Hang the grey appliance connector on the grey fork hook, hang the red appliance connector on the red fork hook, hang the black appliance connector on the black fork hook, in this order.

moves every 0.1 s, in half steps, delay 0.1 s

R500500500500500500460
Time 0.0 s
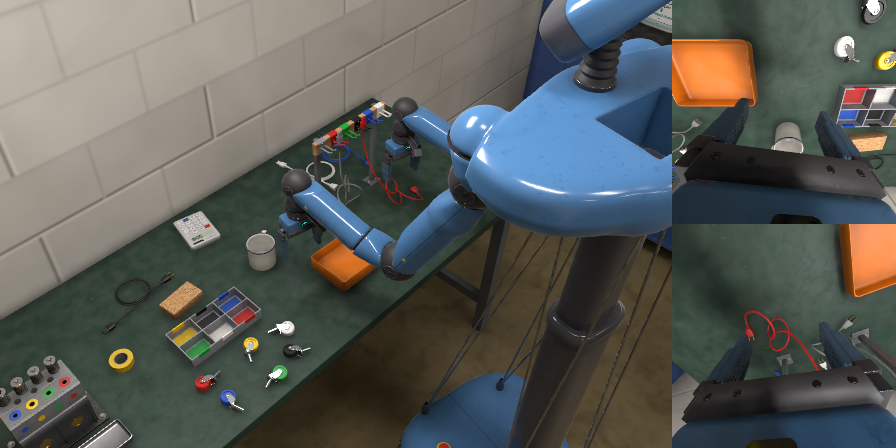C544 R545836646500600500416500445094e607787598 L471836569500600500416500445094e533801524

R492490498504500502460
R480474495508498506460
R464454490515496513500
R451438488521494517460
R443430487523492519471
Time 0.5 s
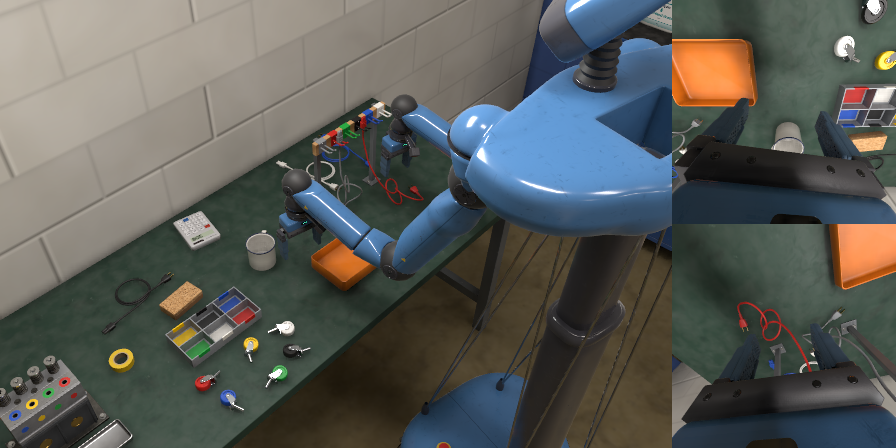C544 R539829645493599508417499444064e607788596 L471836569500600500416500445094e533801524

R439424487527492521500
R438424491529492523500
R440426493527492523500
R444428495527492521500
R444428495529492523500
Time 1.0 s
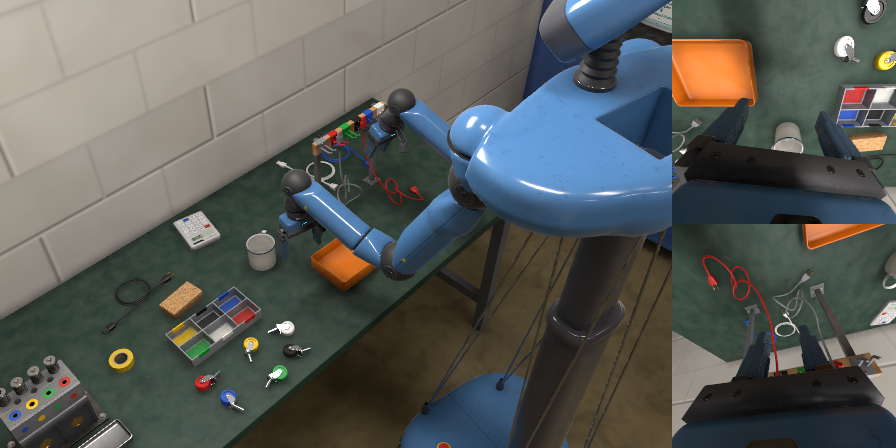C544 R523809642472591531422498437042e604788590 L471836569500600500416500445094e533801524

R446432497529492523500
R450436498527492523500
R454442498525494521500
R460454498523494519500
R468464498519494515500
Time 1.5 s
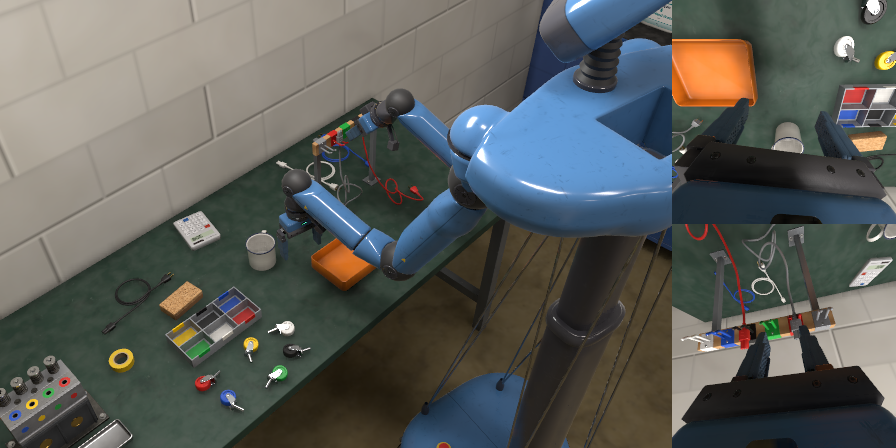C544 R509792642452573549427499431042e601788585 L471836569500600500416500445094e533801524

R478476501513496511500
R488484499508498506500
R496494500
hold
hold
R500502500
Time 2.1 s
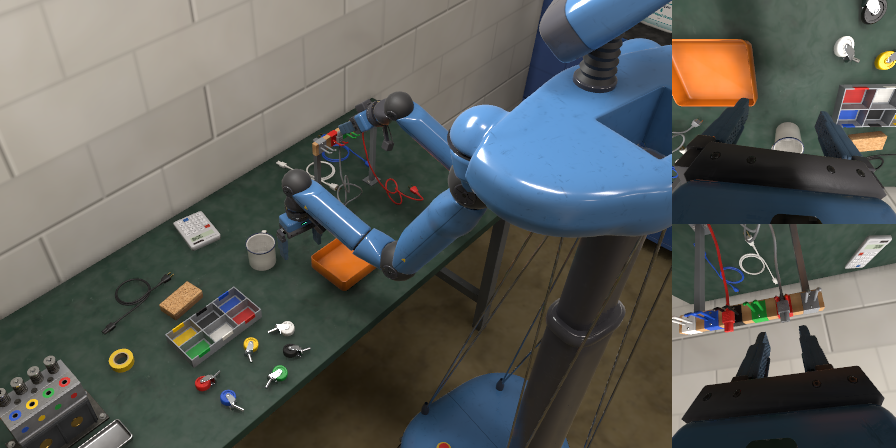C544 R504787642446565554429500429042e600788583 L471836569500600500416500445094e533801524

R496514502
R490528506
R486536509
R481538513
R481534517
